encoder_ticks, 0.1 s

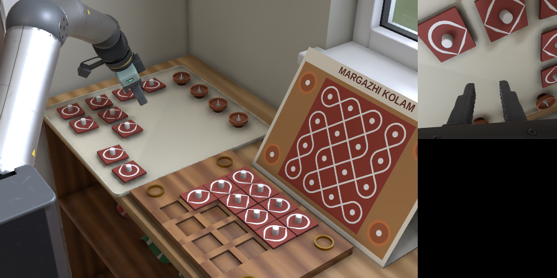R joints 44 47 0 74 -21 41 -104, 516 -526 82, 8 -40 -91, 95 -23 18, 31. Torso joints 458. Camera -678 102 851, 68 -48 -56, -58 -82 0
2544,2586,2047,2886,1810,2514,863,31,458

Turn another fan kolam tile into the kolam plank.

2510,2673,2060,2734,1754,2556,771,31,458
